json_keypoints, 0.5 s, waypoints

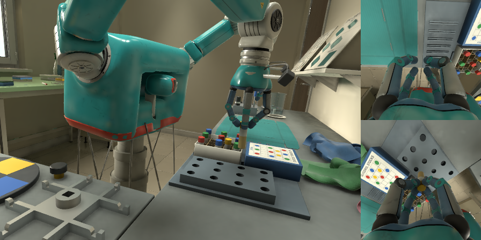R 431 -147 146, 0 -1 -100, -99 -14 0, 12, tips 0 -11 122, 12 0 123, 0 15 122, -13 0 123. L 395 192 178, -2 -1 -100, 81 -59 -1, 21, tips 0 17 123, 17 0 123, 0 -17 123, -17 0 123. Base. Camera 508 -655 250, -42 88 -22, 89 44 8
{"right": {"points": [430.3, -146.0, 265.8, 446.9, -144.4, 145.8, 414.7, -148.8, 145.7], "thumb": [0.0, -11.2, 121.8], "index": [12.3, 0.0, 122.7], "middle": [0.0, 14.7, 122.4], "ring": [-12.8, 0.0, 122.7]}, "left": {"points": [396.8, 193.1, 297.7, 411.0, 180.1, 177.5, 378.0, 204.0, 177.9], "thumb": [0.0, 17.0, 123.2], "index": [17.5, 0.0, 123.0], "middle": [0.0, -17.2, 123.3], "ring": [-17.3, 0.0, 122.8]}, "base": [0.0, 0.0, 0.000]}

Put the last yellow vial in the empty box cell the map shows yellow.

{"right": {"points": [377.4, -11.7, 255.1, 387.4, -10.1, 135.0, 367.1, -12.7, 135.1], "thumb": [0.0, 0.4, 115.3], "index": [-6.5, 0.0, 110.9], "middle": [0.0, -3.3, 111.3], "ring": [6.2, 0.0, 111.7]}, "left": {"points": [397.0, 193.6, 297.3, 411.2, 180.5, 177.1, 378.0, 204.5, 177.6], "thumb": [0.0, 17.1, 123.4], "index": [17.6, 0.0, 122.9], "middle": [0.0, -17.4, 123.3], "ring": [-16.8, 0.0, 123.2]}, "base": [0.2, 0.0, 0.000]}
